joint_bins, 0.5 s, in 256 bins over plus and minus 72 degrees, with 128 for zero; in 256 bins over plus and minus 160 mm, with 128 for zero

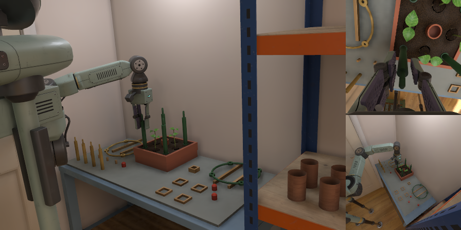R joints -53 104 79 95 75 100 138, 738 40 173, 0 1 -100, -4 -100 -1, 26. Torso joints 618. Base. Camera -314 -734 543, 83 50 -25, 50 -87 -7

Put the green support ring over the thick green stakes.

130 134 123 121 123 134 130 46 128 128 128 128
